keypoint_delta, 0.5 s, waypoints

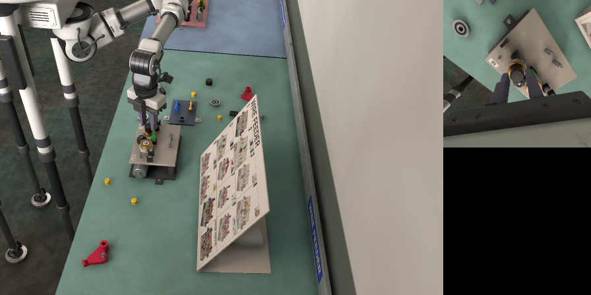R -168 904 1036, 1 100 1, 86 0 -51, 30. Base. Camera 1016, 5 69 72, 100 -7 0

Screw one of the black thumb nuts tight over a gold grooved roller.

R500500500518500504480500497 B500500500
